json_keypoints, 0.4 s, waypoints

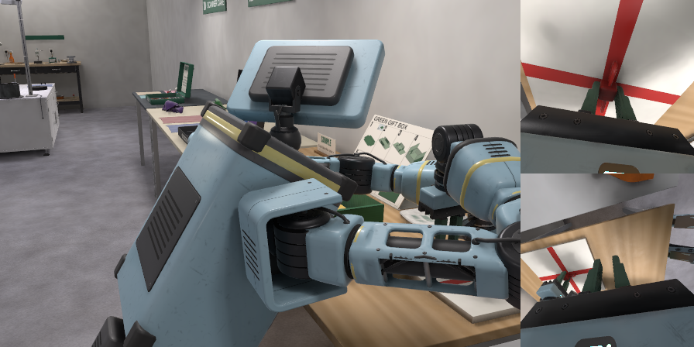R 400 -205 996, 5 8 -100, -100 2 -5, 20. L 630 -71 834, 11 0 -99, 0 100 0, 27. Base. Camera -239 -954 1404, 31 91 -27, 95 -32 -1
{"right": {"points": [393.6, -214.4, 1115.7, 419.7, -205.7, 997.2, 380.0, -205.0, 995.2]}, "left": {"points": [616.4, -71.3, 953.4, 630.0, -47.2, 834.3, 629.8, -94.7, 834.1]}, "base": [0.0, 0.0, 0.000]}

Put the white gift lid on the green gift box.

{"right": {"points": [393.6, -214.4, 1115.7, 419.7, -205.8, 997.2, 380.0, -205.1, 995.2]}, "left": {"points": [614.1, -69.4, 967.9, 627.6, -58.8, 848.7, 627.4, -79.3, 848.6]}, "base": [0.0, -0.2, 0.000]}
